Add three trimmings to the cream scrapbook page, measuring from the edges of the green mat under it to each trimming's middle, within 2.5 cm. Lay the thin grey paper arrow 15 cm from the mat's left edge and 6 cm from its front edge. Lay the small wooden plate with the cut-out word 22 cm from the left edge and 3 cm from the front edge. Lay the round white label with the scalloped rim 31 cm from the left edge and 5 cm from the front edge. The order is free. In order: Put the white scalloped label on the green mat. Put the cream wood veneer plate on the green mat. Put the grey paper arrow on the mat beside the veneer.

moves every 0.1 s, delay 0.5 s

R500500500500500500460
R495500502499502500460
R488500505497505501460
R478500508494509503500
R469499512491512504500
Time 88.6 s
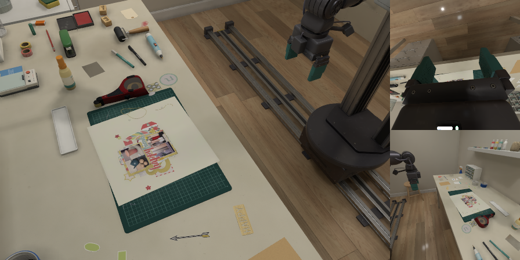C550 R581642425500600500541500409094e602594440

R463498514489515504460
R461497515488516504460
R460496515489516505460
R460496516489516505460
R461495516489516505460
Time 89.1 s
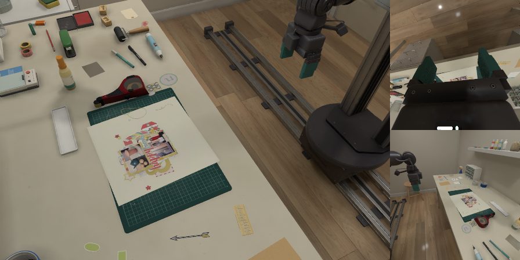C550 R572642429496600491529492405075e597594445

R461494515489516505460
R461493515489515505462
R460493515489515504500
R460492516489516504500
R460491516489516505500
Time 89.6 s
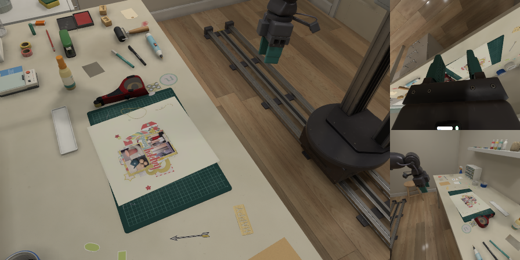C550 R554640436486596476506477403038e584594457

R461491516489516505500
R460490517489516505500
R460490516489516504500
R460489516489516505500
R461489516489516505500
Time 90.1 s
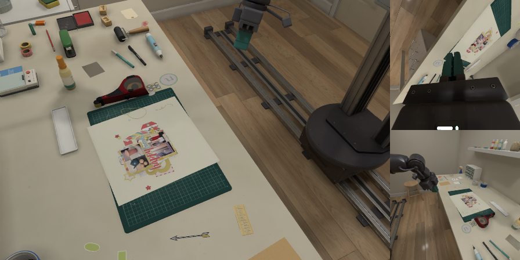C550 R533636444469588464481457412000e573594468

R460488517488516505500
R460488517489516505500
R460488517489516505500
R460487517489516505500
R461487517489515505500
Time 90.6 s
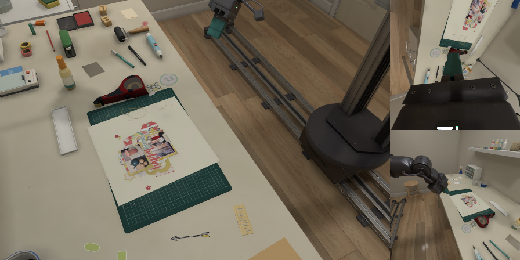C550 R515632452454579459464441427000e562594477

R461487517489516505500
R461487517489516504500
R464489516490515504500
R470490513491512504500
R479493509494508503500
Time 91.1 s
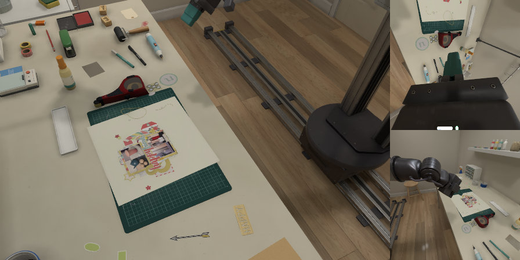C550 R496626461438567459453427451000e551594484

R487495505496505502500
R494497503499503501500
hold
hold
R500500499500500500500
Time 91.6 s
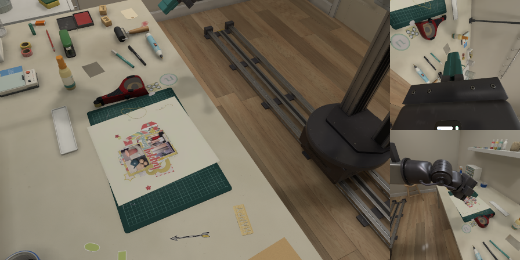C550 R480621468426557465449418475000e541594488

R500501499
R500505500e500505500
R500510500e500510500
R500516500e500516500
R500520500e500520500
R500525500e499523500
R500529500e498524500
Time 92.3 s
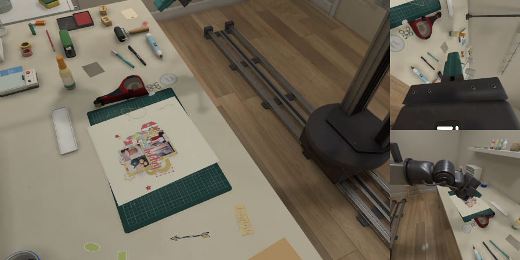C550 R478621469424556466449417477000e540594488

R500531500e498525499
R500530500e498525499
R500529500e499524500
R500528500e499524500
R500528500e500524500
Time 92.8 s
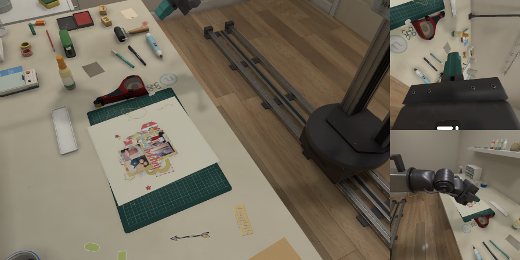C550 R478630469424556466449417477000e540604488

R500527500e500524500
R500527500e500524500
R500529500e499525500
R500529500e499524500
R500529500e499524500
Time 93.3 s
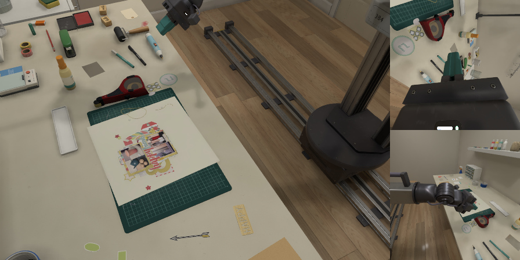C550 R478643469425557466448418476000e540616488

R500528500e500524500
R500528500e500524500
R500528500e500524500
R500528500e499524500
R500528500e499524500
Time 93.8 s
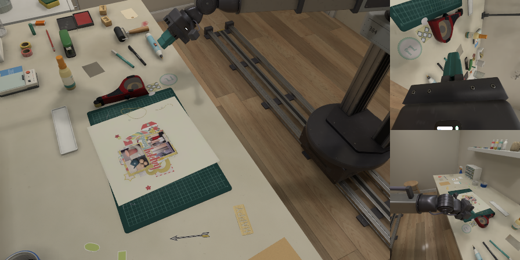C550 R478656469425557466448418476000e540629488

R500528500e499524500
R500528500e500524500
R500528500e499524500
R500527500e500524500
R500523500e501524501
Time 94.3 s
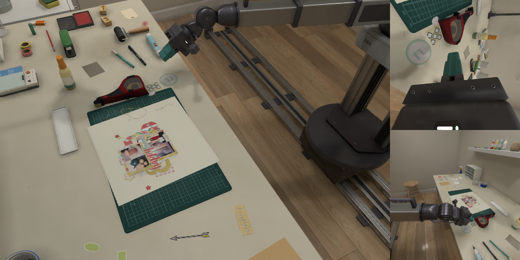C550 R478668469425557466448418476000e540641488

R500518500e502521501
R500512500e501514501
R500505500
hold
hold
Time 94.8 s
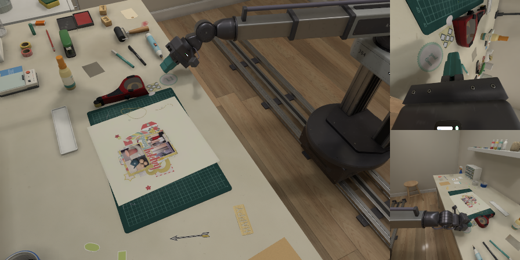C550 R478681469425556466449417477000e540654488

R500501499500500499500
R500503498501500498500
R500505498501500497500
R500506498501500496500
R499506499502500496500
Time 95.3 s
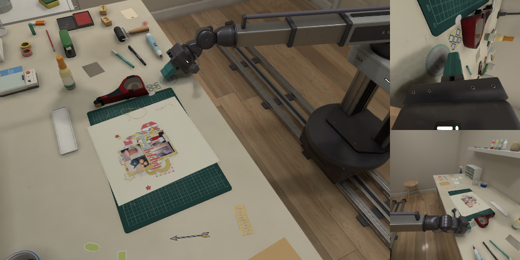C550 R478684469424556466449417477000e540657488

R499507499502500496500
R500506500502500496500
R500506500502500496500
R500506500502500496500
R500507500502500496500
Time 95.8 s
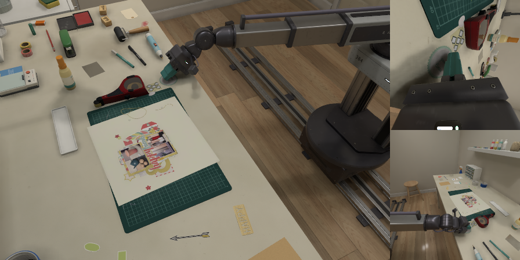C550 R478687468428561467445421475000e538657487

R500500500500500500500
hold
hold
hold
hold
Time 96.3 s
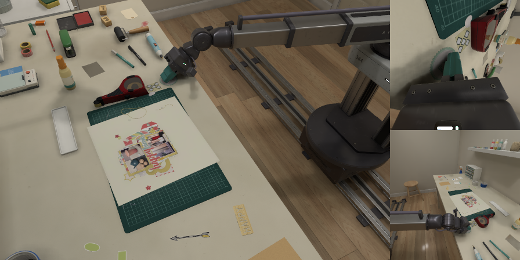C550 R478689468431565469440424473000e536657486

hold
R503501501
R507502503500500499500
R512502506
R516502508
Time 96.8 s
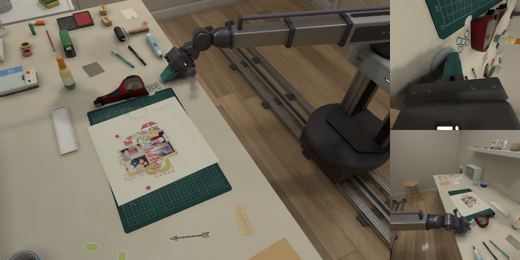C550 R478689468430565469441424473000e537657486

R518502509
R518502509
R518502509
R518502509
R518502509
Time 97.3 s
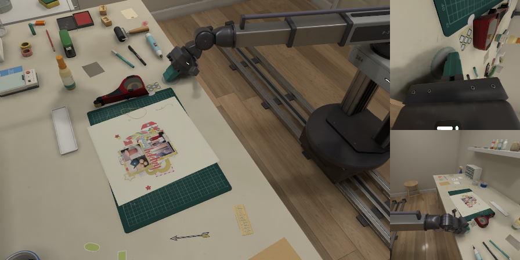C550 R482689469431565469441424474000e540657488

R517502508
R514502507
R511502505
hold
hold
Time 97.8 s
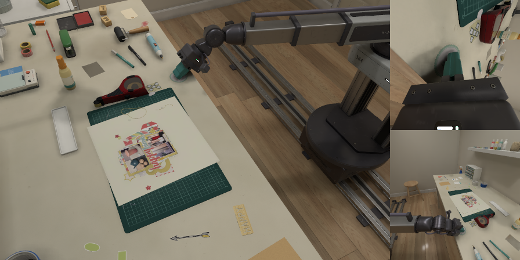C550 R491689474431565469441424474000e549657491

hold
R505501502
R509501504
R512501505
R511502505
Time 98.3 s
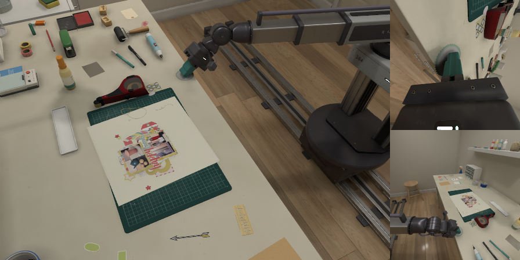C550 R495689475431565469441424474000e554657493

R507500504500500500500
R503498502499500502500
R500494500498500505500
R502489501497500507530
R508484503495500511500
